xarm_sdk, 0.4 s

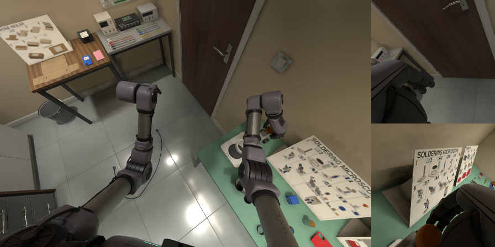R 573 -373 276, 0 0 -100, -44 -90 0, 37, tips 15 20 124, 23 73 126, 5 73 126, -12 66 122, -32 67 109. L 565 262 351, 0 0 -100, -100 0 0, 96, tips 15 12 123, 26 -105 124, 5 -106 125, -16 -106 122, -40 -102 103. Base. Head 13 65. Camera 219 14 922, 40 9 -91, 23 -97 0
right.set_servo_cartesian([573.5, -373.4, 275.9, 179.8, -0.2, -26.2])
right.set_gripper_position(331)
right.move_thumb(14.6, 20.5, 124.5)
right.move_index(22.8, 72.9, 126.1)
right.move_middle(5.0, 72.7, 125.6)
right.move_ring(-12.4, 65.8, 121.9)
right.move_little(-32.2, 66.8, 109.4)
left.set_servo_cartesian([565.5, 261.7, 351.5, -179.9, 0.0, -90.0])
left.set_gripper_position(850)
left.move_thumb(15.0, 12.0, 123.1)
left.move_index(25.9, -105.4, 124.4)
left.move_middle(5.0, -106.2, 125.3)
left.move_ring(-16.1, -106.3, 121.7)
left.move_little(-39.7, -102.0, 103.2)
base.move(0.0, 0.0, 0.0)
head.move(13.0, 65.5)

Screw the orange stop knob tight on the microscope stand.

right.set_servo_cartesian([573.5, -373.6, 276.0, 179.8, -0.1, -6.2])
right.set_gripper_position(366)
right.move_thumb(14.6, 17.8, 124.5)
right.move_index(22.9, 75.8, 126.1)
right.move_middle(5.0, 75.6, 125.5)
right.move_ring(-12.5, 69.2, 121.9)
right.move_little(-32.8, 70.2, 109.4)
left.set_servo_cartesian([565.4, 261.7, 351.4, -179.9, 0.0, -90.0])
base.move(0.0, 0.2, 0.0)
